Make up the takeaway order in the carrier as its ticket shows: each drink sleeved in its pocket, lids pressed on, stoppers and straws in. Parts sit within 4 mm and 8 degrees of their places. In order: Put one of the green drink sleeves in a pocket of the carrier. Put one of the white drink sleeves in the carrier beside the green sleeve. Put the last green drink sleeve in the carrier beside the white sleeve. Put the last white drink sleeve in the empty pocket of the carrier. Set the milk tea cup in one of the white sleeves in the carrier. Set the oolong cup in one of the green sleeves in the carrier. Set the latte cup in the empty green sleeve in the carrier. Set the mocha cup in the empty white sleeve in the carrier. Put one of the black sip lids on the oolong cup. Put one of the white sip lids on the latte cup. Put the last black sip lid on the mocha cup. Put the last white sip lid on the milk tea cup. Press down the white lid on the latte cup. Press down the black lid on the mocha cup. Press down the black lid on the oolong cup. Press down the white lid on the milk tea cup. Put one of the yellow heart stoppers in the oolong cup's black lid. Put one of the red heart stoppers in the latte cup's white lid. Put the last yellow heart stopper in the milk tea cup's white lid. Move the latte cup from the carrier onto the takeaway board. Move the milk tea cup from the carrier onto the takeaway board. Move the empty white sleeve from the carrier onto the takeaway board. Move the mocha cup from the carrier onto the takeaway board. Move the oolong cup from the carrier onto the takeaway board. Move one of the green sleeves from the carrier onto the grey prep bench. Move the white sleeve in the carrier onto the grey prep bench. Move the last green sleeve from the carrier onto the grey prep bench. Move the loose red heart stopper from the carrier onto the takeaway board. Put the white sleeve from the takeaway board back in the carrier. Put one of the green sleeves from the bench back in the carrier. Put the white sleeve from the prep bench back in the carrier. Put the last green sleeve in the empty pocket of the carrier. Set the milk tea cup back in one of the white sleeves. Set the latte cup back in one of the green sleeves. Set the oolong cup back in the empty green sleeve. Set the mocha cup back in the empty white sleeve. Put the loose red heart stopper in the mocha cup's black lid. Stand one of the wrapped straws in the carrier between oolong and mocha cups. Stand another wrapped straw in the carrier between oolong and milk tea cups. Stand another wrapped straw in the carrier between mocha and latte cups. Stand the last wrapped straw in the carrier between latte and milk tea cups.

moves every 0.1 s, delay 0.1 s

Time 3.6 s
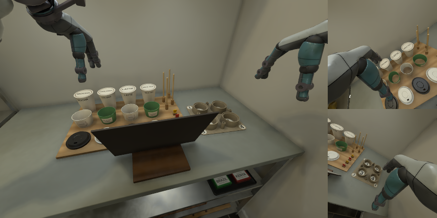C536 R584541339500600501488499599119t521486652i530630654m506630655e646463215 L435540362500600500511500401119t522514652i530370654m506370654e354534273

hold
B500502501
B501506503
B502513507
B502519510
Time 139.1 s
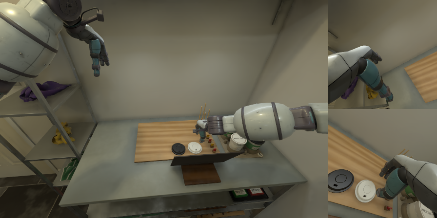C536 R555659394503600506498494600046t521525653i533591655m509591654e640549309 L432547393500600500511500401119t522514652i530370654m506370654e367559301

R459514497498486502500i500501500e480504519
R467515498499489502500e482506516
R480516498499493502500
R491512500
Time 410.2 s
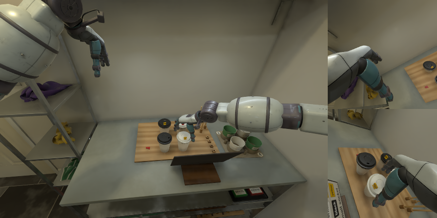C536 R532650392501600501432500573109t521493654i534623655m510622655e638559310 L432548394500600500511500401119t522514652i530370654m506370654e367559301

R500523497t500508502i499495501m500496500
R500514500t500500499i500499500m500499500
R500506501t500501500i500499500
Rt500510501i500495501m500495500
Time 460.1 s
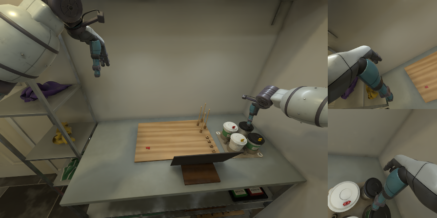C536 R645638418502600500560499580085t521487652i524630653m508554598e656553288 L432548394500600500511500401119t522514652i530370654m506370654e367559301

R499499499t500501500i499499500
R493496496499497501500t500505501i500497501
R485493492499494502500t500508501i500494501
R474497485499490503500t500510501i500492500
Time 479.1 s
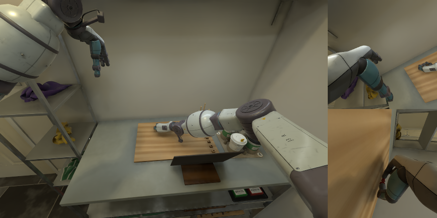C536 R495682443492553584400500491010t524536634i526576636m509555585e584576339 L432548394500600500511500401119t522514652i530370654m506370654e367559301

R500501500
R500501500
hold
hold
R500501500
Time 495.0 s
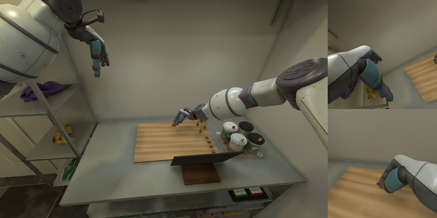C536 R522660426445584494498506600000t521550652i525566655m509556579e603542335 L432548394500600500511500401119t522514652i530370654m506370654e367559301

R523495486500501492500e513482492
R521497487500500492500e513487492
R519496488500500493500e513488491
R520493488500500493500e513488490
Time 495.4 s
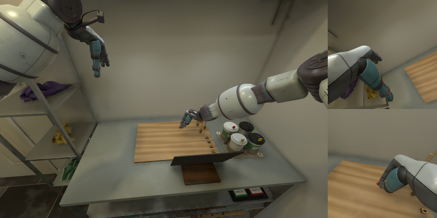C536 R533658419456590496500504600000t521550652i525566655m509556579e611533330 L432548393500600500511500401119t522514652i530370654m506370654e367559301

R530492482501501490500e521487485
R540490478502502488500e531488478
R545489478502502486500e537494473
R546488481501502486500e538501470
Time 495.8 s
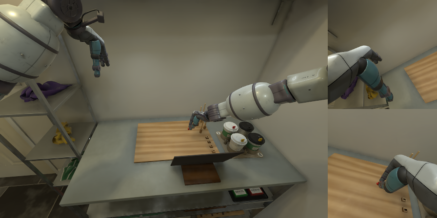C536 R548655412470595500504502600000t521550652i525566655m509556579e622528323 L432548394500600500511500401119t522514652i530370654m506370654e367559301

R547488484501502486500t506531486e538507469
R548489486502502485500e536512468
R548491489502502485500e534518469
R548487494502502486500e531519468
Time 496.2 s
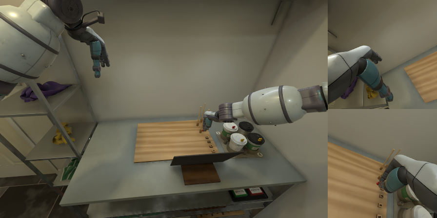C536 R570650405492600503507498600000t521549652i525566655m509556579e638532310 L432549394500600500511500401119t522514652i530370654m506370654e367560301

R549490494501502486500e527523471
R550489498502502485500e524523472
R551491500502502485500e519521476
R550489504502503486500e514513480
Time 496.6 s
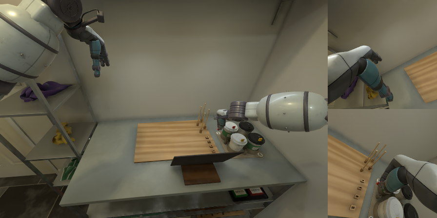C536 R593645403513599505509493599000t521549652i525566655m509556579e651540296 L432548393500600500511500401119t522514652i530370654m506370654e367559301

R549489505502503486500e510510484
R549491506502502486500e508506487
R550493507502502486500e505502492
R550493509503502486500e504500494
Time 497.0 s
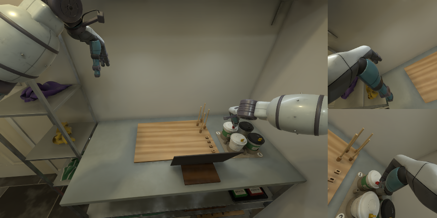C536 R616640406533594507511488599000t521549652i525566655m509556579e656545289 L432548394500600500511500401119t522514652i530370654m506370654e367559301

R550495510503502486500e502500497
R546500510502502487500
R538506509502502489500
R528514506501501492500
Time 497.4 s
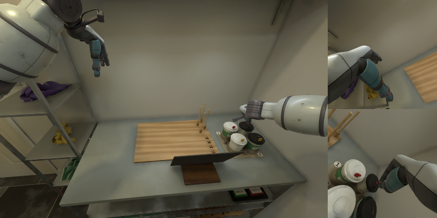C536 R638638410551586509511483598000t521550652i525566655m509556579e657545286 L432548393500600500511500401119t522514652i530370654m506370654e367559301

R515516503501501495500
R505514502
R501509500
hold
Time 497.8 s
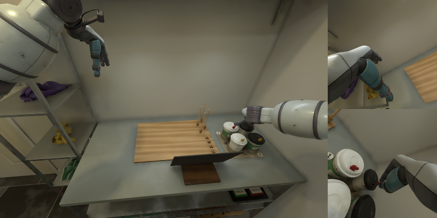C536 R644644411556582509511481598000t521549652i525566655m509556579e656548288 L432548393500600500511500401119t522514652i530370654m506370654e367559301

hold
hold
hold
hold
hold
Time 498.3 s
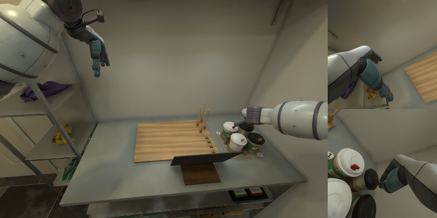C536 R644645411556582509511481598000t521549652i525566655m509556579e656549289 L432548394500600500511500401119t522514652i530370654m506370654e367559301

hold
R499502505499499499500
R498505509499499498500t507531486i507468484
R499507507
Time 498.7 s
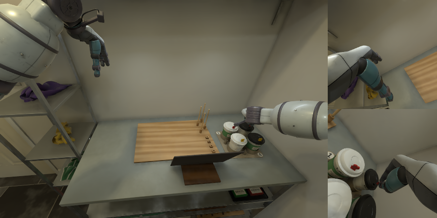C536 R644645412557582509511482598000t521549652i525566655m509556579e655549290 L432548394500600500511500401119t522514652i530370654m506370654e367559301

R499507503e498508502
R500506500
R501504499
R501504499
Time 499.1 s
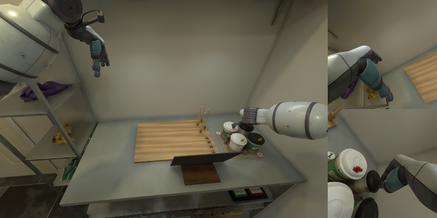C536 R643648414558581509510482598000t522550652i525567655m509556579e654551291 L432548394500600500511500401119t522514652i530370654m506370654e367559301

R500503500
hold
hold
hold
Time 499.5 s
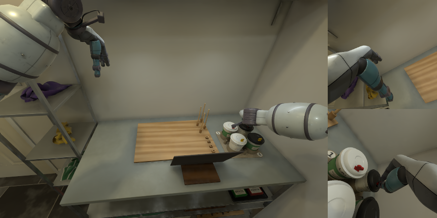C536 R643649414558581509510482598000t521550652i525567655m509556579e654552292 L432548394500600500511500401119t522514652i530370654m506370654e367559301

hold
R500500500
R500498500
R500498497
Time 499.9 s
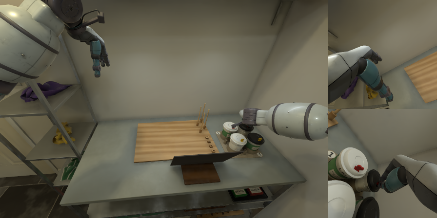C536 R643649414558581509510482598000t521550652i525567655m509556579e654552292 L432548394500600500511500401119t522514652i530370654m506370654e367559301

R501498494
R501500495
R500501498
R499503500
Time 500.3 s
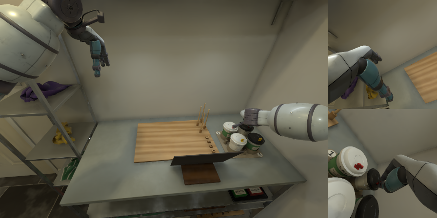C536 R644648412558581509510482598000t522550652i525567655m509556579e655552290 L432548394500600500511500401119t522514652i530370654m506370654e367559301

R499503500
R500503500
R500503500
hold
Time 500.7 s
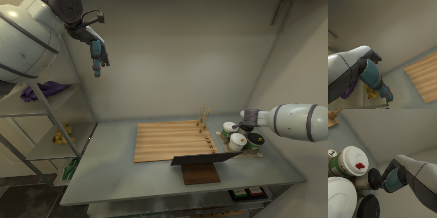C536 R644649412558581509510482598000t521550652i525567655m509556579e655552290 L432548394500600500511500401119t522514652i530370654m506370654e367559301

hold
hold
R501504500
R501505500
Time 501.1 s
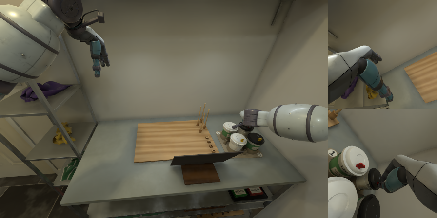C536 R644649412558581509510482598000t521550652i525567655m509556579e655552291 L432548394500600500511500401119t522514652i530370654m506370654e367559301

R501506500
R501507500
hold
hold
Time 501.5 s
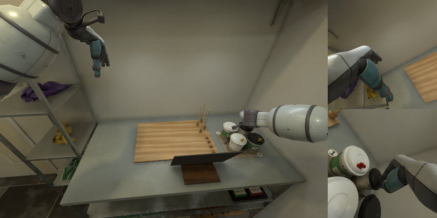C536 R644650412558581509510481598000t521550652i525567655m509556579e655553291 L432548394500600500511500401119t522514652i530370654m506370654e367559302

hold
hold
R502507500
R502509500
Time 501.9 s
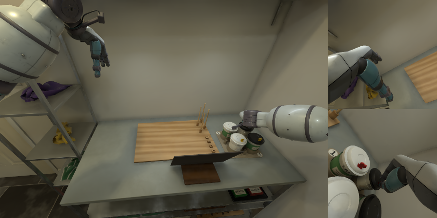C536 R644651412558581509510482598000t521550652i525567655m509556579e654553291 L432549394500600500511500401119t522514652i530370654m506370654e367559301

R503510500
R503512500
R503512500t506531486i507467483
R504512500
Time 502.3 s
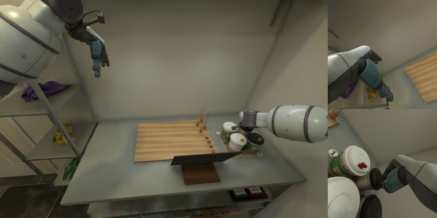C536 R644651413558581510510481598000t520551652i525567655m509556579e654553292 L432548394500600500511500401119t522514652i530370654m506370654e368560302

R504512500
hold
R504507500
R504504499
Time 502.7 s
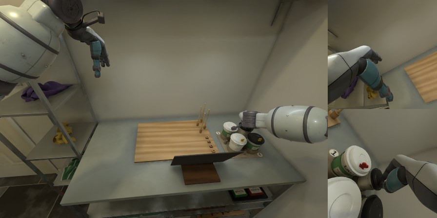C536 R644652413558581510510481598000t518552651i525567655m509556579e654553292 L432549394500600500511500401119t522514652i530370654m506370654e368560302

R503502499
R502500500
hold
hold
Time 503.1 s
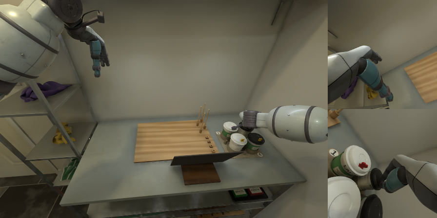C536 R643651412558581509510482598000t518551652i525567655m509556579e654553291 L432548394500600500511500401119t522514652i530370654m506370654e367559301

hold
hold
hold
hold
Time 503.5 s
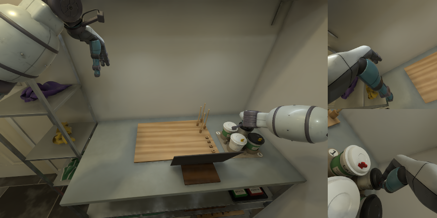C536 R644651412558581509510482598000t519551652i525567655m509556579e654553291 L432548394500600500511500401119t522514652i530370654m506370654e367559301

R501502499
R501503499
hold
Rt506530486
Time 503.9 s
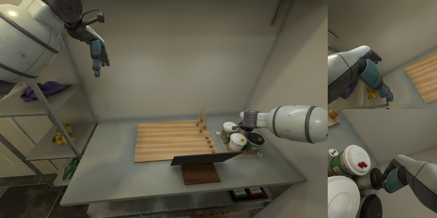C536 R644651412558581509510481598000t519551652i525567655m509556579e655553291 L432548394500600500511500401119t522514652i530370654m506370654e367559301

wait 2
R501501500t503516494i503482493
Rt501500500i500499500
Rt500499500i500501500
hold
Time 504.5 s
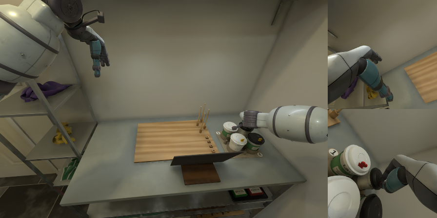C536 R644651412558581509510482598000t518550652i525568655m509556579e655553291 L432548394500600500511500401119t522514652i530370654m506370654e367559301

R501501500t500500499i500500499
R500500500t501499500i500500499
R500497500t501495500i500505499m500500501
R500493500t502489501i499510500m500501504
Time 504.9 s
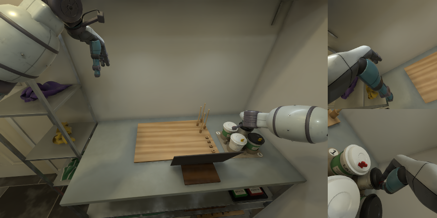C536 R644651412558581509510482598000t518548652i524570655m509556579e655553291 L432548394500600500511500401119t522514652i530370654m506370654e367559301

R500490500t502489501i498511500m500498508e501494500
R499489500t502493501i499506500m500498510
R499489500i500501500
R500490501m500500503
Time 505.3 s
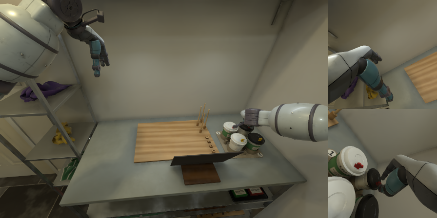C536 R644647411558581509510482598009t520538653i523580654m509555587e655551290 L432548393500600500511500401119t522514652i530370654m506370654e367559301

R501495500m500500503
hold
hold
Rm500500501
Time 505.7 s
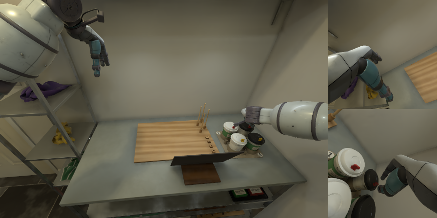C536 R644644412558581509510482598009t521537653i524579655m509554591e656550289 L432548393500600500511500401119t522514652i530370654m506370654e367559301

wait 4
R500500500
hold
hold
R501500500500500503500
R502499499500500506500
R503498499500500511500
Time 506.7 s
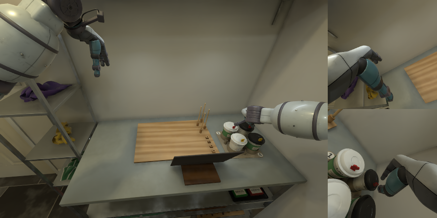C536 R644644411555583509511482598009t521537653i524579655m509554592e656550288 L432548393500600500511500401119t522514652i530370654m506370654e367559301

R504499499500500514500
R505498500500500516500
R504498500500499517500
R504498500500499517500
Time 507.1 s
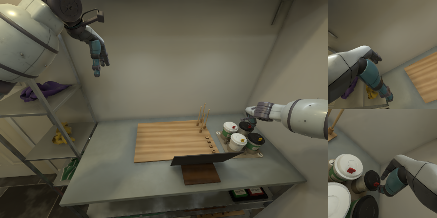C536 R645644411537593509514485598009t521537653i524579655m509554592e659550283 L432548393500600500511500401119t522514652i530370654m506370654e367559301

R505498499500500517500
R505498500501500517500e505496489
R505499500501499516500
R503499500500499512500
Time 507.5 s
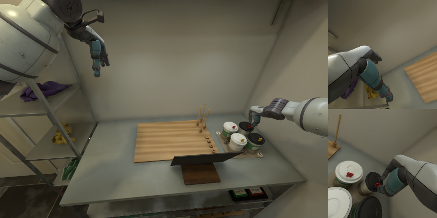C536 R646644411513599510517488598009t521537653i524579655m509554592e662549277 L432548394500600500511500401119t522514652i530370654m506370654e367559301

R503501499500500508500
hold
hold
hold
